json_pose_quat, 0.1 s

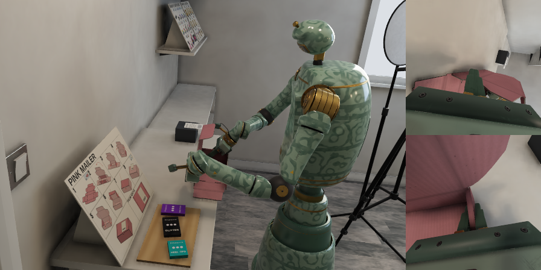R 475 -59 828, 69 4 -73, 9 -99 4, 9. L 510 208 881, 31 -76 -57, 5 -58 81, 0. Base. Camera 269 1468 1551, 14 -92 -37, -98 -18 7
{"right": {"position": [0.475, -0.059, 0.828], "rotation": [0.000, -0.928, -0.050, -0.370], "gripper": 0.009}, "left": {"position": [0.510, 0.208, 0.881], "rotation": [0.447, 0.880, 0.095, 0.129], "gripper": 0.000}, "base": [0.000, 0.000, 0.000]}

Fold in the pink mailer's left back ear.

{"right": {"position": [0.475, -0.060, 0.825], "rotation": [-0.014, -0.925, -0.056, -0.376], "gripper": 0.005}, "left": {"position": [0.519, 0.193, 0.851], "rotation": [0.444, 0.881, 0.093, 0.132]}}
